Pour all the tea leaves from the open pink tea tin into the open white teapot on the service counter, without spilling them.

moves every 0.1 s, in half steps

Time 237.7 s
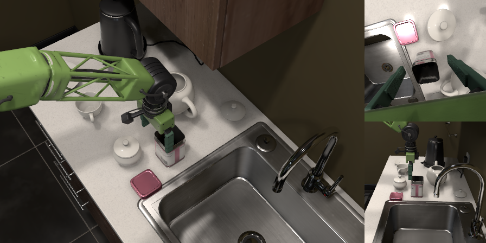C555 R489775431500600500439500579104e405654376

hold
R500498500498496499500
R501494503495490497500
R500488504490482497500
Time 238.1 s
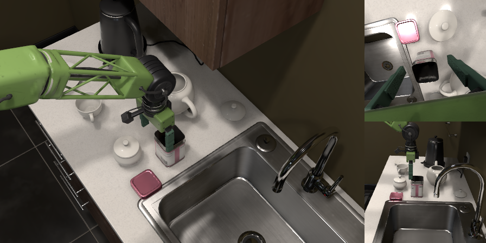C555 R489774431501600497435503576104e405654377

R500484504486474497500
R502480505479466496500
R502478505473460495500
R502480505469456495500
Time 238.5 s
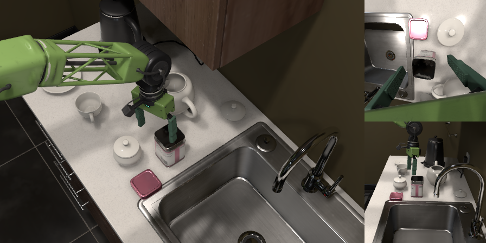C555 R490770433507598482417516554104e403655381

R503480504466454496500
R504482506462456499500
R504484506460456500500
R504488506458458499500
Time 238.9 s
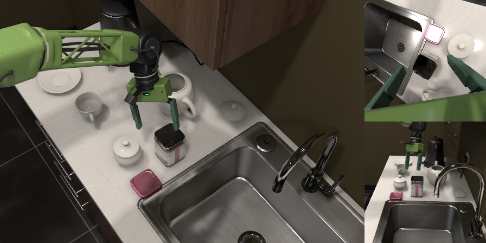C555 R490766434518589459405527516104e402658389

R504488506457460500500
R504490509456462502500
R503494511456464502500
R501494516454464501500
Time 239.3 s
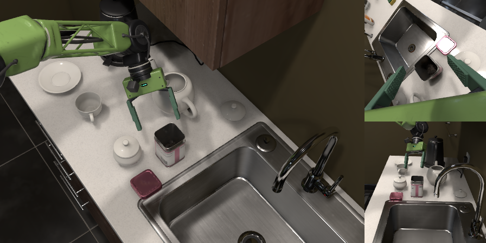C555 R491764436532573440405525480104e401662399

R501496521453464503500
R501500525453468503500
R501502528453470503500
R500504527458474503500
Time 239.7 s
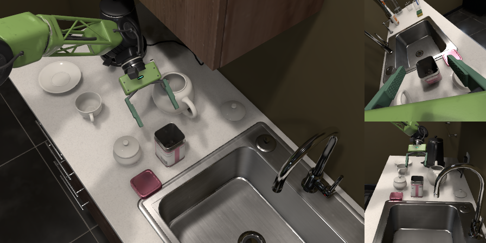C555 R491764441547551428414510451104e400668411

R498506526466480500500
R499504520473486500500
R500504518482490500500
R500502509491494500500
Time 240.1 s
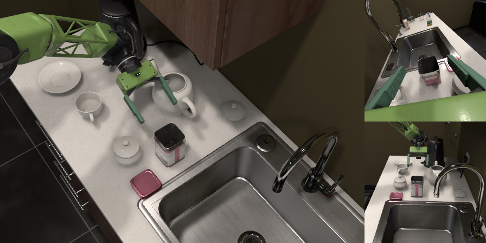C555 R491764446554538425419501442104e400673418

hold
hold
hold
R506514492
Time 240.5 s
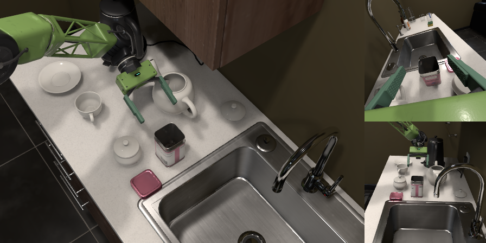C555 R491765446555538425419500441104e400673419

R511530483
R518548473
R522558466
R527562465
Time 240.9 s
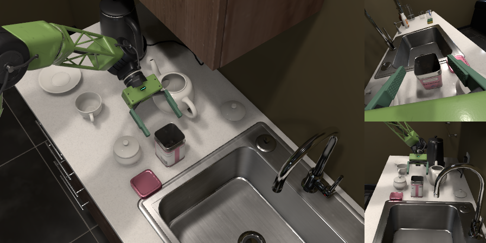C555 R496776439555538425419500441104e405676419

R525562464
R525556465499500502500
R520548470
R517540475500500500500
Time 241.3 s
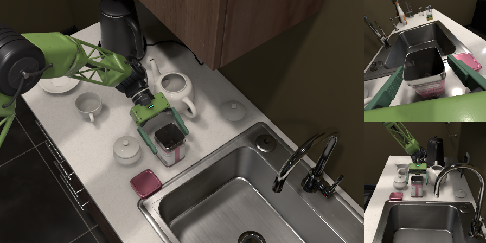C555 R500787432555537425419500441104e412680420

R515534479
R512528481
R509520487
R505510494
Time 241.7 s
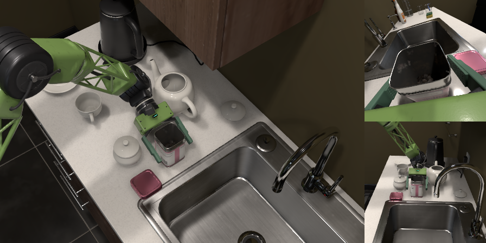C555 R503793429554537425419500441104e416683420

hold
hold
hold
R500500500500500500460
R500500500500500500460
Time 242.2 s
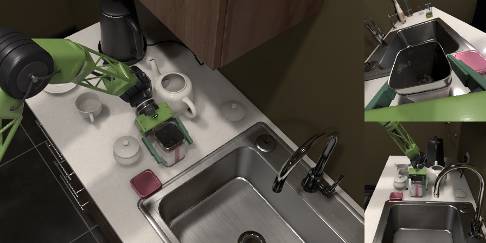C555 R503793429554537425419500441103e416683420

R500500500500500500460
R500500500500500500462
hold
hold
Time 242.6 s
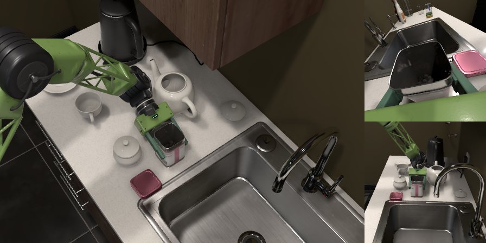C555 R503793429554537425419500441073e416683420

hold
hold
hold
hold
R500482500
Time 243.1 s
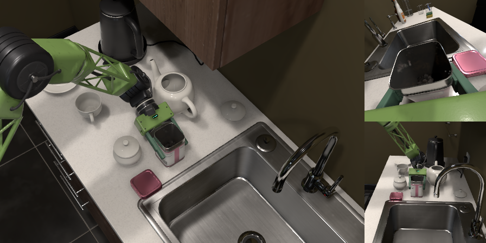C555 R503793429554537425419500441073e416683420

R501462503
R503436508
R505422516500502500500
R509416531503508499500
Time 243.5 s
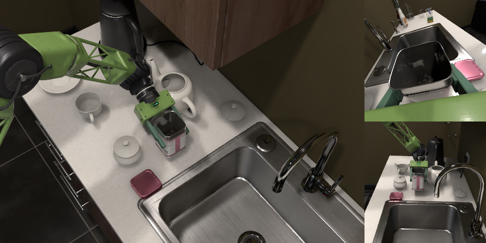C555 R504778431553538424418500442073e413678416

R514422548505514498500
R515436557512518495500
R515450562520522492500
R514462559524522492500
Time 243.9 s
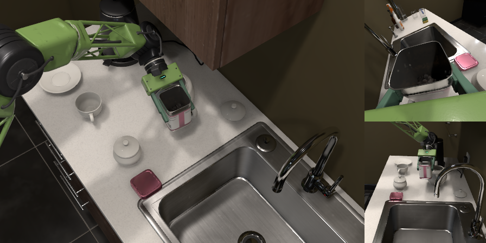C555 R507765444543545422411509456073e412679418

R515472553525520490500
R515476550526518489500
R514478552527518487500
R512480551528518485500
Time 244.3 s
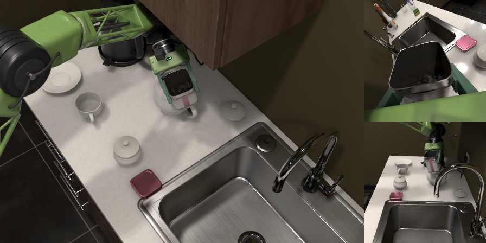C555 R510760456537558427407525473073e415683421

R514482552528520485500
R515484553526520484500
R516490556524518483500
R515496557524518483500
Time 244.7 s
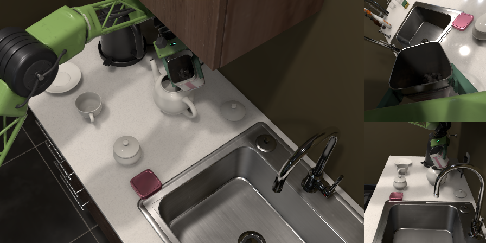C555 R513757468534567434408539493073e417688425

R515504557524518483500
R516514556523518481500
R516522556523518478500
R516530556522520480500
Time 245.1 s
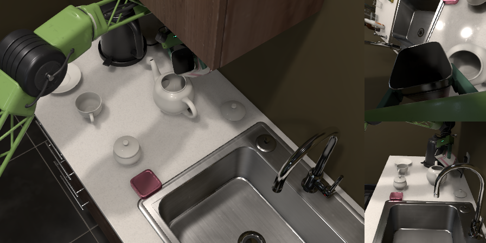C555 R517760481535573441416552514073e420695430

R514534552520520479500
R512534547519516481500
R510530541516514481500
R509522530512510486500
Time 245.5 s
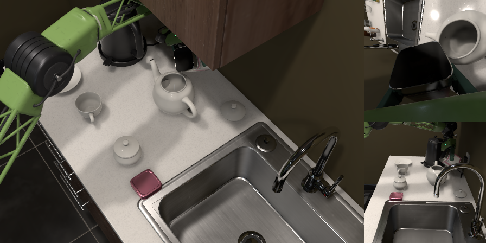C555 R519768490538575446426560532073e422702436

R506516519507506490500
R503504508
hold
hold
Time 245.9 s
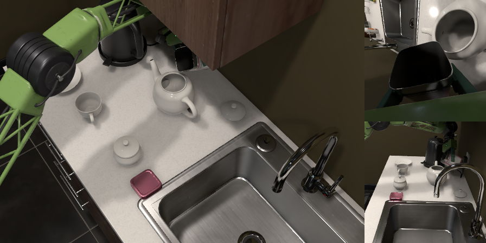C555 R520769492540575447429561534073e422704437

hold
R500500500505500494500
R500502500510502489500
R499502502514500482500
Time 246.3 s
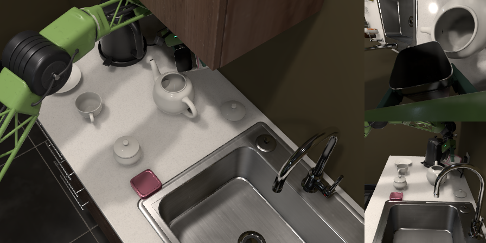C555 R520769492544575451433563538073e421701436

R502508505519500476500
R498508504521500473500
R498506504521500473500
R496506503521500473500
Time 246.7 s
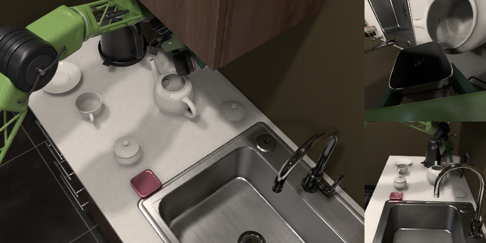C555 R520771493559571462447570548073e415692432

R496500500520500474500
R494496499518498478500
R494494499517498480500
R496492498514500482500
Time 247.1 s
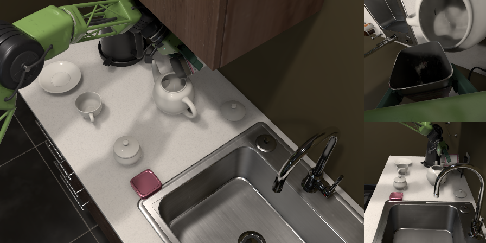C555 R519770493570565471458571557073e409685427

R496490498512500486500
R496494498511500488500
R496494495508500488500
R499494497506500492500
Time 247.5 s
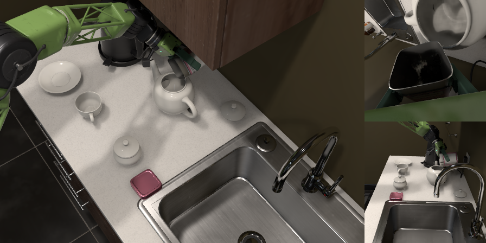C555 R518769492576560476465570562073e407681425

R499494497505500494500
R498496499506500492500
R496496498505500491500
R496496498504500493500
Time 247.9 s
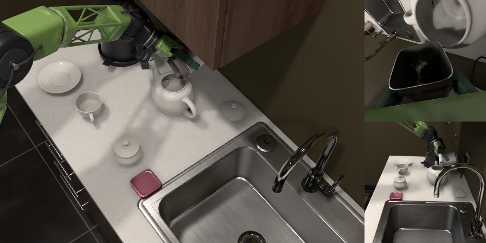C555 R518768492579557478468569565073e405680424

R498496499505500494500
R498496499505500494500
R496496498505500494500
R496496498506500492500
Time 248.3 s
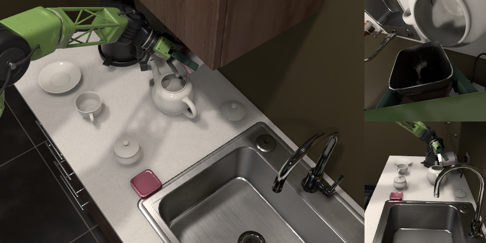C555 R517767491582554480472568568073e404678423

R498494499506500492500
R498496499504500493500
R496496498504500493500
R496496498506500492500
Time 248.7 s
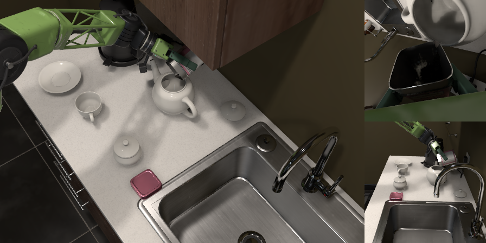C555 R517767491585550482476567570073e403677422

R497496496506500492500
R498496499505500494500
R498496499505500494500
R496496498504500493500
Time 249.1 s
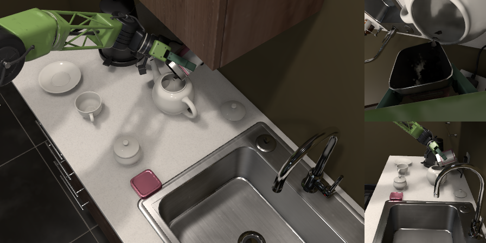C555 R516766491587546484479565573073e402676422

R496498498504500493500
R496498498505500494500
R497496496506500492500
R496496498506500492500
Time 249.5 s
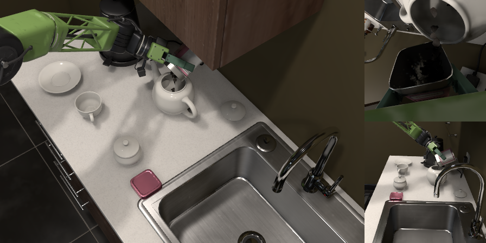C555 R516765490590542486482563576073e401675421

R496498498505500494500
R496496498505500494500
R496496498504500493500
R496496498504500493500
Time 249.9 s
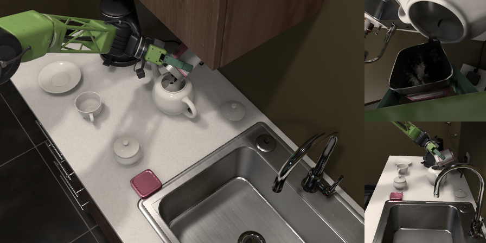C555 R515765490592538488485561578073e401675421

R497496496506500492500
R497496496506500492500
R496498498505500494500
R496498498505500494500
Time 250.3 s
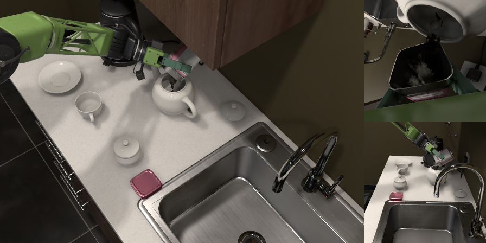C555 R514764489594533489489558581073e400674421

R497496496506500492500
R497496496506500492500
R496496498507500490500
R495498497507500490500
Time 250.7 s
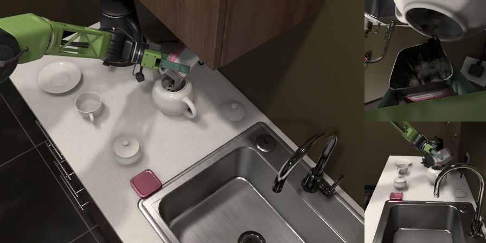C555 R513763489596528491492554584073e400674421

R496498498505500491500
R499498497503500495500
hold
hold
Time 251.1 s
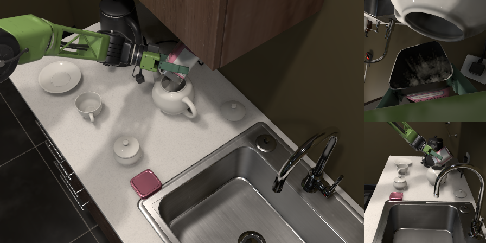C555 R513763488597525492494553585073e400674421

hold
hold
R502500501495502504500
R505502503492502512500
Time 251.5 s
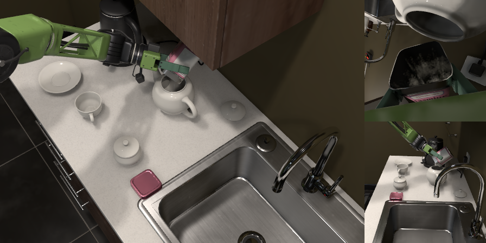C555 R513764488596527490493555583073e400675421

R508502506486500518500
R512500508481500524500
R513502509477500531500
R513506509475500536500
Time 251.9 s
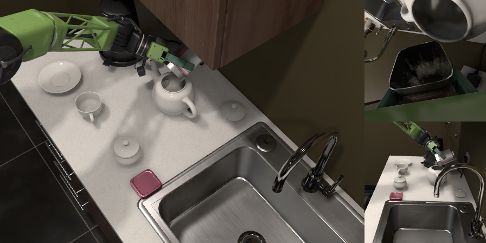C555 R516764490589544484481564574073e401675421

R512510511474500538500
R511516513472500537500
R512518511472500537500
R510518507471500539500
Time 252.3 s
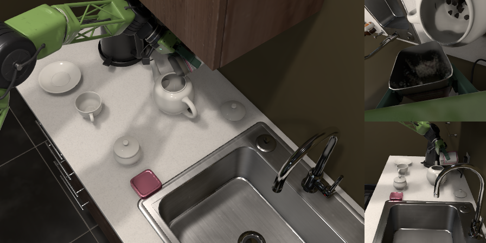C555 R518767492573563473461570560073e406681425

R509516505471500539500
R509510505469500538500
R505504503469500538500
R502500501471500539500
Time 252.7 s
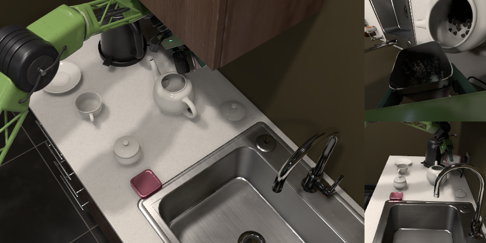C555 R520769493552574457440567544073e415693432

R497490492472496537500
R495482479470492536500
R489466456469486534500
R485458438470478532500
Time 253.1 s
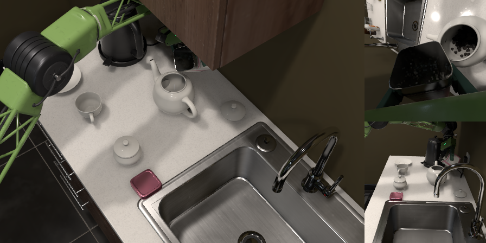C555 R518765487536575444420556523073e422701435

R479450424472474528500
R477460423470474527500
R478476421467474526500
R479490419465474525500
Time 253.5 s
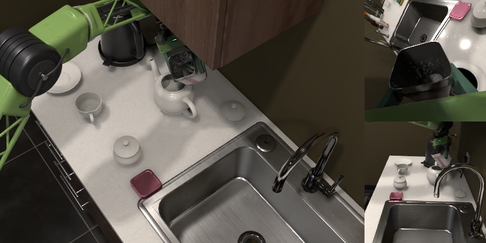C555 R513757470534568435408540494073e418691427

R479506419466474523500
R481516423465474520500
R482524426463474519500
R481530427461474518500
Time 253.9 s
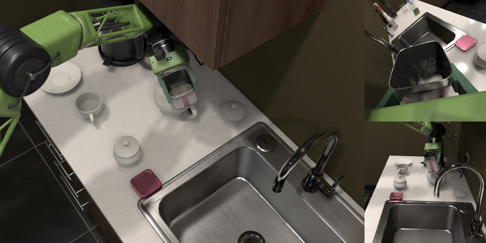C555 R509761453538554425408520467073e415683421

R482534426463472515500
R482538426465472511500
R480550425471474508500
R479568431481478506500
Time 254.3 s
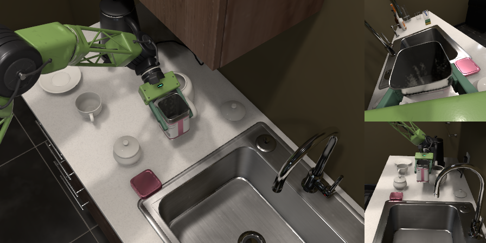C555 R505772436550539423416502447073e412678417

R483574446489484503500
R489574465497492501500
R493566483
R496550491
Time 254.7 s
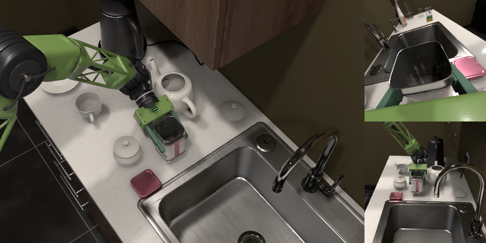C555 R503786429554537424419500442073e414680417

R497536496
R499528497
R499520497
R501516498
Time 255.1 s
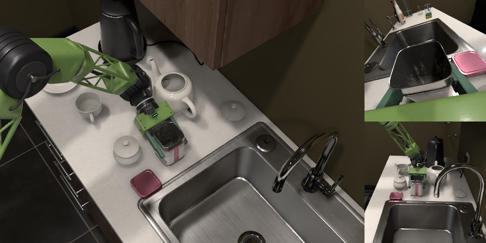C555 R503792429554538424418500442073e416683419

hold
R500502500
R500500500500498500500
hold
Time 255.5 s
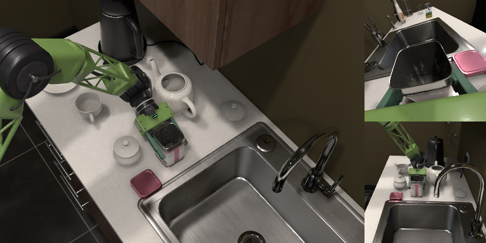C555 R503793429554538425419500441073e416683420

R500500500500500500531
hold
hold
hold
